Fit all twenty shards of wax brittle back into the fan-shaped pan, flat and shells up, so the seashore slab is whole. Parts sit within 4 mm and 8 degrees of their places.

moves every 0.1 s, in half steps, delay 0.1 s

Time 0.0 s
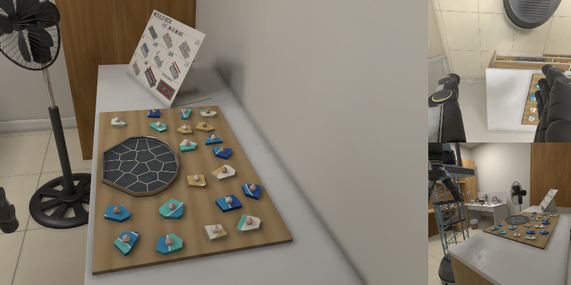C533 R439587309499600500476500597152t500408676i530590678m500590678r470590678e397411316

hold
B504500501
B514500504
B529500507
B543500511
B554501513
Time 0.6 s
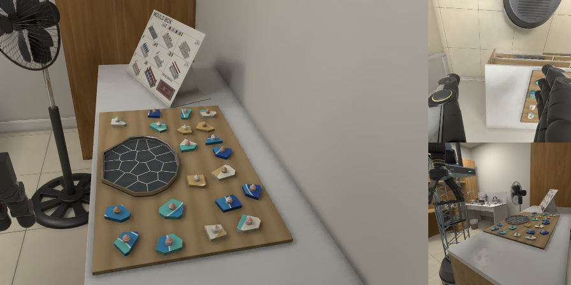C533 R447587312500600500475500597152t500408676i530590678m500590678r470590678e402411318

B561501516
B565501515
B564501515
B559501514
B550501512
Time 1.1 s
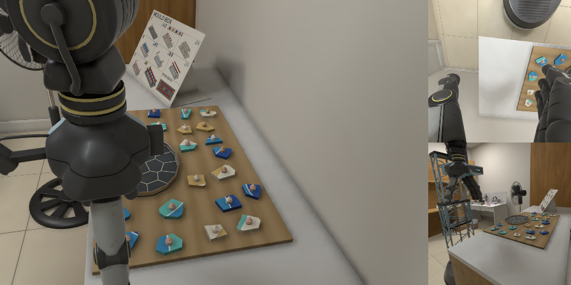C533 R480587329499600500470500595152t500408676i530590678m500590678r470590678e433411332

B538500508
B524500505
hold
hold
hold
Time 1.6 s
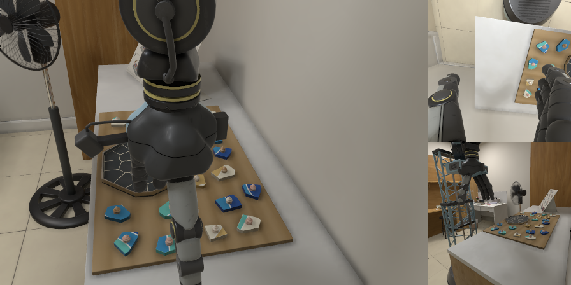C533 R493587337499600500468500595152t500408676i530590678m500590678r470590678e451411340

hold
hold
Ri500501500r500501500
Ri500508497r500508497
Ri500517491r500517491
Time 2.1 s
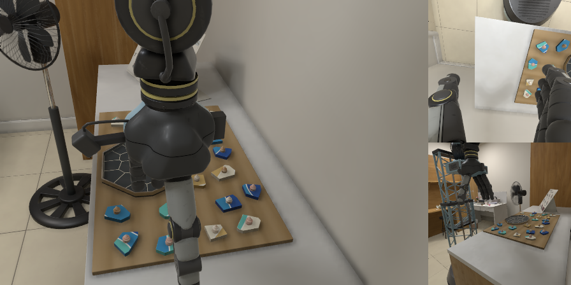C533 R493587337499600500468500595152t500408676i530591678m500590678r470591678e450411340

Ri500528483r500528483
R500500500
Ri500517487r500517487
Ri500509493r500509493
hold
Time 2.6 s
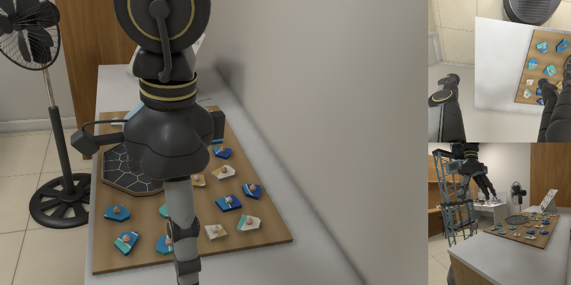C533 R493587337499600500468500595152t500407676i530621660m500590678r470621660e450411340

hold
R498500502t500503500m500498500
R497502505500498500500t500503501i500499501m500495502r500499501
R494506509500494500500t500511504i500497503m500482505r500497503
R491508514500492500500t500502500i500500499m500499500r500500499
R487512519500490500500t500502499i500501499m500500498r500501499
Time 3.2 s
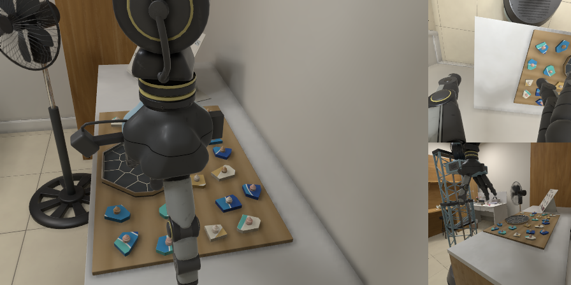C533 R492588337499600500466500594150t500411677i530624658m500584680r470624658e450411340

R486514523500490500500t500501498i500502498m500503497r500502498
R487518525500488500500t500505498m500496498
R484520524500488500500t500504499m500497499
R484520524500488500500t500504499m500497499
R486518523500488500500t500504500m500496500
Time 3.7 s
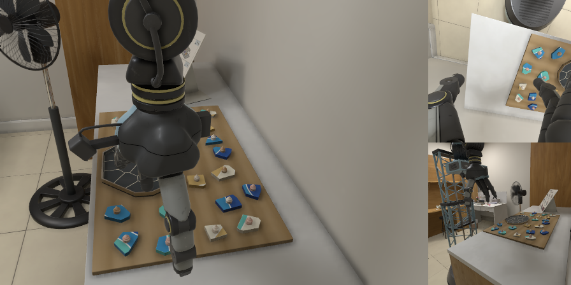C533 R489592343499600500457500590138t500418676i530625657m500579678r470625657e453413343

R486518523500488500500t500507500m500495500
R484520524500488500500t500509500m500495500
R484522524500488500500t500509500m500495500
R484522524500488500500t500507500m500494500
R486522521500488500500t500506500m500495500
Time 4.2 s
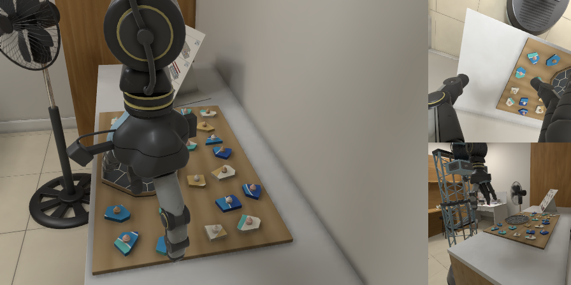C533 R485597349499600500448500585123t500427676i530625657m500573678r470625657e457416348

R486522523500490500500t500506500m500494500
R486524523500490500500t500506500m500495500
R484524524500488500500t500506500m500494500
R484524522500488500500t500506500m500495500
R484522524500488500500t500506500m500494500
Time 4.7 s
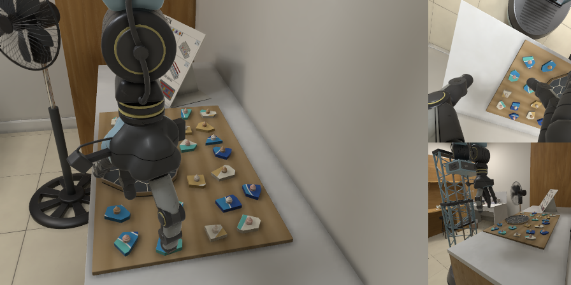C533 R482603354499600500439500580107t500435676i530625657m500565678r470625657e461420353

R486524523502488500500t500506500m500495500
R486524523500488500500t500507500m500494500
R487522519500490500500t500507500m500495500
R489518516500492500500t500505500m500495500
R492512512500494500500t500499500m500495500
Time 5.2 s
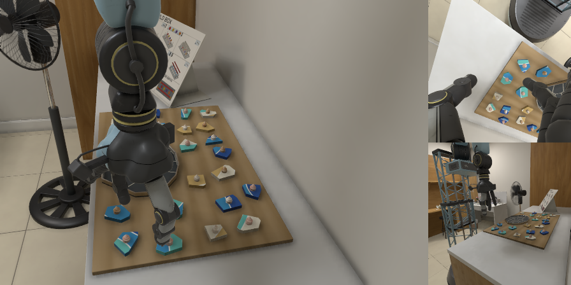C533 R478609360499600500432500573090t500443676i530625657m500557678r470625657e466425360

R495508507500496500500t500499500m500496500
R497504505t500501499
Rt500506500i500498502m500492500r500498502
Rt500500499i500501500m500499500r500501500
Rt500501500
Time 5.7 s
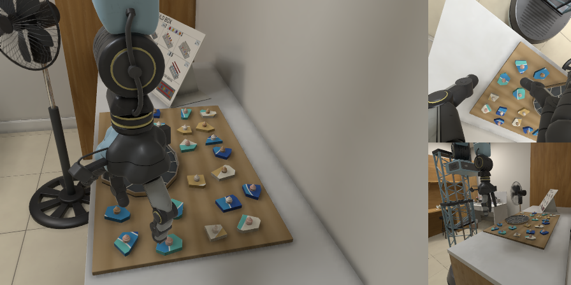C533 R477611362499600500429500571082t500446676i530625657m500551678r470625657e467427362

Rt500501500m500499500
R498500502500498500500t500502500i500499500m500496500r500499500
R497502505t500508500i500497502m500487499r500497502
R494504509500494500500t500503500i500501499m500498500r500501499
R490508512500492500500t500505497m500498496
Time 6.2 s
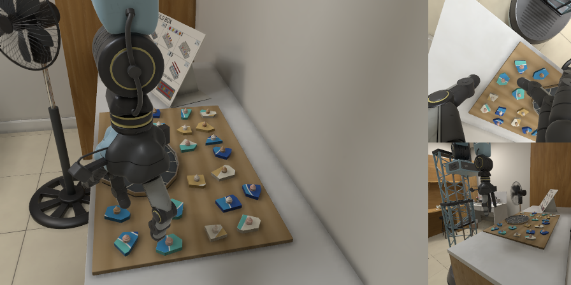C533 R476611362499600500429499570070t500450676i530619662m500543678r470619662e467427363

R489514516500490500500t500505493m500500493
R487520519500490500500t500505493m500497493
R486526521500488500500t500504493m500496493
R486528521500488500500t500504493m500496493
R486528521500488500500t500504494m500496493
